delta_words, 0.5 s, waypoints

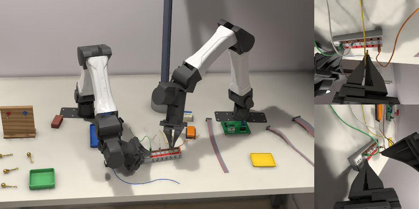R 20 1123 1392, 81 54 22, 54 -84 10, 0. L 100 1103 1402, -9 86 -50, 99 1 -16, 5. Camera 1160, 3 55 83, 100 -5 0

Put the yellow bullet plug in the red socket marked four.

R left 6 down 2 away 1 tipnear 1 cw 1 L left 6 down 2 away 2 tipaway 0 close 5
